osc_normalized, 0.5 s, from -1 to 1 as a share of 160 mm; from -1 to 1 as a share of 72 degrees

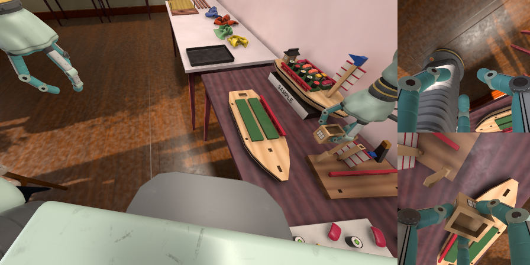R 429 -382 214, -1 1 -100, -22 98 1, 40, tips 0 -25 144, 26 14 146, -26 14 146. L 370 394 359, 0 -1 -100, 96 29 0, 46, tips 0 31 146, 26 -15 147, -27 -15 147. Base. Camera 97 11 586, 58 8 -81, 14 -99 0

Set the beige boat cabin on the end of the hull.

[0.225, 0.127, -0.199, 0.000, 0.001, 0.011, 0.65, 0.000, -0.007, 0.006, 0.000, 0.006, 0.000, 0.000, 0.007, 0.000, 0.000, 0.000, 0.000, 0.000, 0.000, 0.000, 0.36, 0.000, 0.000, 0.000, 0.000, 0.000, 0.000, 0.000, 0.000, 0.000, 0.000, 0.000, 0.000]
